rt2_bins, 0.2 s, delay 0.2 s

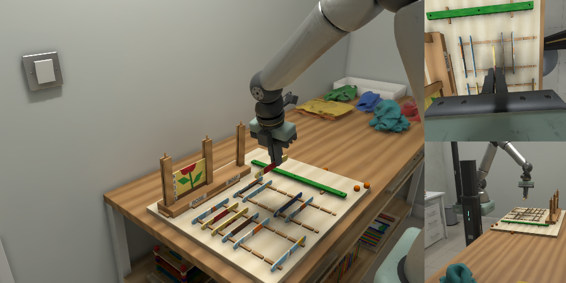R -38 -432 172, -28 0 -96, -2 100 1, 3. Base. Camera 667 26 593, -65 -64 -40, -70 72 -2

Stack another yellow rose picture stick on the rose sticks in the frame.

0 145 96 141 128 128 128 255 128 128 128
